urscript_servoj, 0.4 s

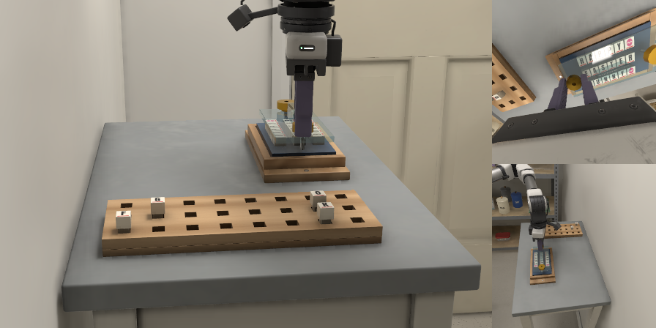R joints -23 98 91 125 85 84 108, 544 -255 925, 0 -1 -100, -50 -87 1, 26. Torso joints 651. Base. Camera 1052 552 1168, -44 -84 -30, -88 47 0
servoj([-0.3971, 1.7106, 1.5956, 2.1807, 1.4749, 1.4625, 1.8859])
rq_move(194)
set_torso([0.651])
set_base([0.000, 0.000, 0.0000])

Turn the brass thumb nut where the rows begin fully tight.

servoj([-0.3989, 1.7014, 1.5904, 2.1830, 1.4780, 1.4707, 2.1410])
rq_move(255)
set_base([0.000, 0.000, 0.0001])
